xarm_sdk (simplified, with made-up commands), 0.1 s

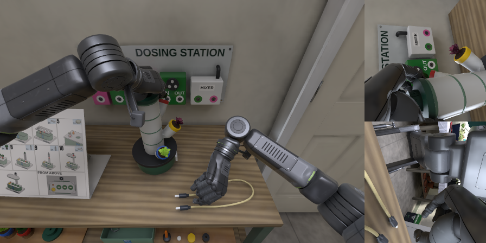R 377 -39 87, -8 73 -68, -99 -11 0, 12, tips 15 28 125, 15 66 125, 6 44 74, -10 40 66, -21 39 60. L 562 113 297, 54 39 -74, -57 82 1, 68, tips 22 -7 125, 22 -91 126, 6 -90 126, -12 -87 122, -28 -86 109. Base. Head 0 33. Camera 127 1 549, 79 0 -61, 0 -100 0
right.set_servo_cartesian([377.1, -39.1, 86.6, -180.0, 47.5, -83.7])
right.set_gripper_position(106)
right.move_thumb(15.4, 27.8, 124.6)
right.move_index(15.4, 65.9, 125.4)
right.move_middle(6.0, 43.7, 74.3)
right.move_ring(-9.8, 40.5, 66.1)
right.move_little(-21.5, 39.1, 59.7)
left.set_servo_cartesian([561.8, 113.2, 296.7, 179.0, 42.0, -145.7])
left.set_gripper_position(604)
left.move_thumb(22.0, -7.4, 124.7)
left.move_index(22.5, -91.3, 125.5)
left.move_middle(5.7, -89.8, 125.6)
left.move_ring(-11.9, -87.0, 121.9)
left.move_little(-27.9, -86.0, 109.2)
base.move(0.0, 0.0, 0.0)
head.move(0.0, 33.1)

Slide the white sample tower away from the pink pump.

right.set_servo_cartesian([376.3, -39.2, 86.7, -179.9, 47.5, -83.6])
right.set_gripper_position(108)
right.move_thumb(15.4, 27.1, 124.7)
right.move_index(15.1, 66.4, 125.4)
right.move_middle(6.4, 43.6, 74.3)
right.move_ring(-9.9, 40.8, 66.1)
right.move_little(-21.2, 39.4, 60.0)
left.set_servo_cartesian([560.2, 111.4, 304.3, 180.0, 42.1, -145.0])
left.set_gripper_position(475)
left.move_thumb(18.1, -48.2, 115.8)
left.move_index(20.0, -67.4, 123.6)
left.move_middle(4.0, -76.9, 123.3)
left.move_ring(-11.8, -81.7, 121.7)
base.move(0.1, 0.2, 0.0)
head.move(0.1, 32.9)
